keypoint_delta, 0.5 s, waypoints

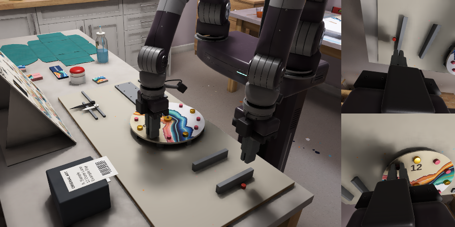R -39 509 741, -1 100 -1, -55 0 83, 11. L 203 467 584, -1 100 -1, -57 0 82, 3. Base. Camera 562, 1 51 86, 100 -3 0

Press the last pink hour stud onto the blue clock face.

R500499500509500488491501515 L500500500497500503502500496 B500500500
